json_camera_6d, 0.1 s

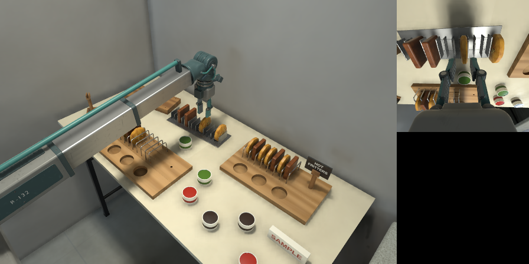R 25 -86 1244, 0 76 65, 77 42 -48, 30. Base. Camera 1636, 0 -76 -65
{"arm": {"position": [0.025, -0.086, 1.244], "rotation": [0.637, -0.499, 0.587, 0.771, 0.415, -0.483], "gripper": 0.030}, "base": [0.000, 0.000, 0.000]}

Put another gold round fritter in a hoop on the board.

{"arm": {"position": [0.030, -0.086, 1.247], "rotation": [0.637, -0.502, 0.585, 0.771, 0.414, -0.485], "gripper": 0.030}, "base": [0.000, 0.000, 0.000]}
